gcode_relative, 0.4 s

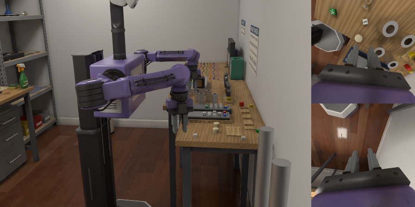R 373 -307 142, 0 0 -100, 92 38 0, 28. L 353 474 104, 1 0 -100, 92 40 1, 28. Base. Camera 524 -1441 589, -20 94 -29, 98 20 -3

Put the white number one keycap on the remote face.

T2 G91 G1 X-16.8 Y34.7 Z-45.4 A0.1 B0.1 C11.3 S28.3
